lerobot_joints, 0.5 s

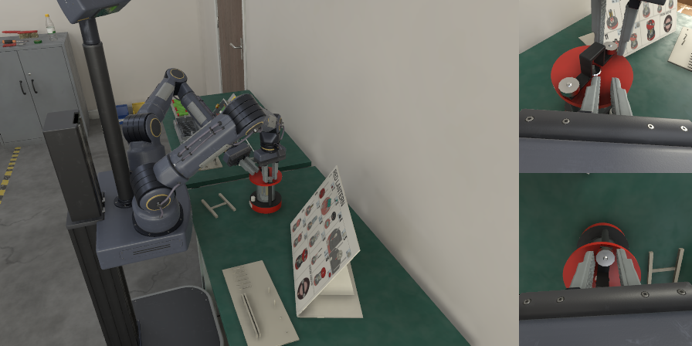R joints -7 54 27 88 -47 62 -46, 487 -10 162, 0 -1 -100, -98 -21 0, 30. L joints 56 62 51 125 -61 -6 145, 448 67 154, 45 -79 -41, -87 -50 0, 14. Torso joints 584. Base. Camera 59 -1211 983, 26 81 -53, 95 -31 -1
{"right_j1.pos": -7.3, "right_j2.pos": 53.9, "right_j3.pos": 27.1, "right_j4.pos": 87.7, "right_j5.pos": -46.7, "right_j6.pos": 62.0, "right_j7.pos": -46.0, "right_grip.pos": 27, "left_j1.pos": 56.1, "left_j2.pos": 62.1, "left_j3.pos": 50.7, "left_j4.pos": 124.9, "left_j5.pos": -60.9, "left_j6.pos": -6.0, "left_j7.pos": 145.3, "left_grip.pos": 13, "t1.pos": 583.8, "forward.pos": 0.0, "left.pos": 0.0, "turn_left.pos": 0.0}

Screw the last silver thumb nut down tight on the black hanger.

{"right_j1.pos": -4.3, "right_j2.pos": 55.1, "right_j3.pos": 31.9, "right_j4.pos": 88.0, "right_j5.pos": -50.7, "right_j6.pos": 63.7, "right_j7.pos": -72.9, "right_grip.pos": 20, "left_j1.pos": 55.5, "left_j2.pos": 61.8, "left_j3.pos": 49.9, "left_j4.pos": 124.7, "left_j5.pos": -60.6, "left_j6.pos": -5.9, "left_j7.pos": 145.3, "left_grip.pos": 13, "t1.pos": 583.4, "forward.pos": 0.0, "left.pos": 0.0, "turn_left.pos": 0.0}
